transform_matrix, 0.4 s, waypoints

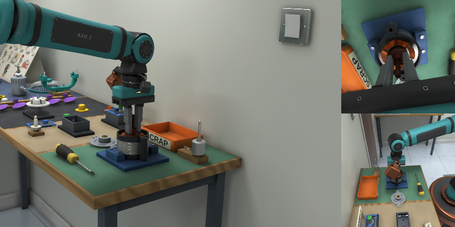R 664 -105 92, 0 0 -100, -94 33 0, 19. Camera -278 -803 442, 83 51 -25, 53 -85 4
matrix: -0.329 -0.944 0.004 0.664 -0.944 0.329 -0.001 -0.105 0.000 -0.004 -1.000 0.092; gripper: 0.019

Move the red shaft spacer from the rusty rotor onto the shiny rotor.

matrix: -0.329 -0.944 0.003 0.665 -0.944 0.329 -0.001 -0.105 0.000 -0.003 -1.000 0.093; gripper: 0.012
